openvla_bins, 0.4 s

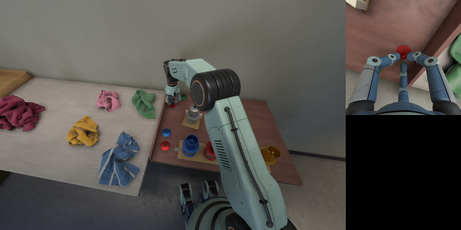R -3 -94 793, 1 60 80, -97 -20 16, 18, tips 0 -17 147, 15 9 146, -15 9 147. Base. Camera 1426, 0 -60 -80

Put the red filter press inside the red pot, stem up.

128 133 135 128 128 128 33 128 128 128 128 128 128 128 128 128 128 128 128
